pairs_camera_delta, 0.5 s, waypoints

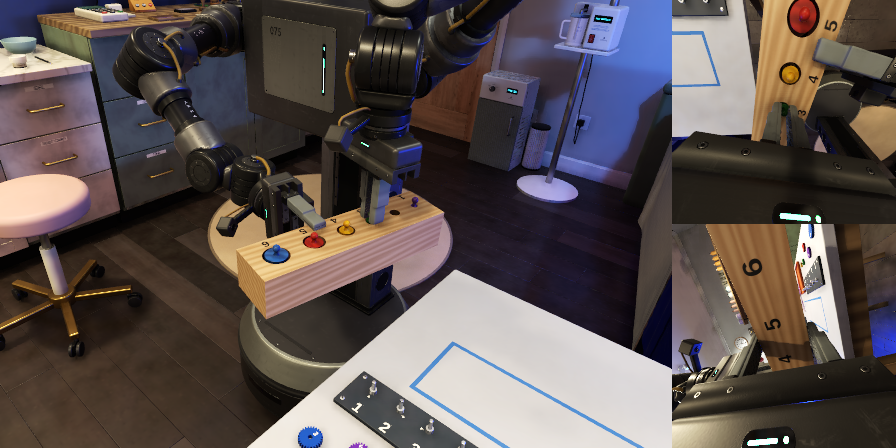R -28 27 684, 55 48 -69, -1 82 57, 61. L 51 -17 680, -5 84 54, -57 -47 68, 9. Camera 482, 3 -86 -51

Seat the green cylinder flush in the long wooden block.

R: position x=+0 y=-2 z=-1 rotation rx=-0.4 ry=+0.4 rz=-0.7 grip=-11 | L: position x=+8 y=-44 z=-23 grip=-1
